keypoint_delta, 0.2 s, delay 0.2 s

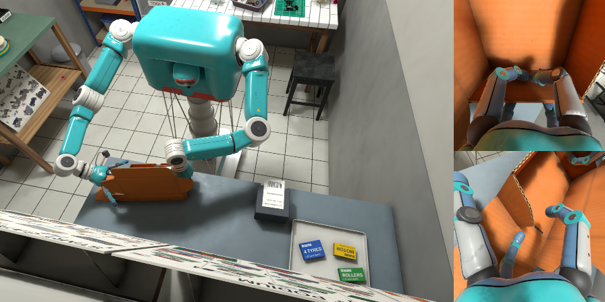R -424 931 461, 77 64 0, 2 -2 -100, 126, tips 0 -94 111, 40 0 123, 0 98 106, -19 0 124. L -182 935 467, 0 100 1, -73 -1 68, 10, tips 0 8 118, 10 0 118, 0 -16 119, -16 0 119. Base. Camera 1747, -1 84 55, 100 2 0

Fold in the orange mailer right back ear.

R476497497501497503499505503t500502501i500500500m500500500 L500506499507499495491499509t500481484i470500472m500532474r533500472
